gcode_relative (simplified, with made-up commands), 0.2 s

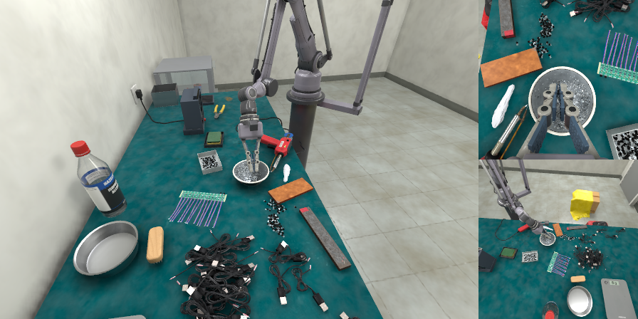R 477 57 816, 40 40 -83, 70 -72 -1, 2. Camera 934 397 1282, -60 -52 -61, -63 77 -4

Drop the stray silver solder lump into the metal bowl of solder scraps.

G91 G1 X2.0 Y-4.7 Z-11.3 A-0.1 B0.0 C-2.3 S0.0
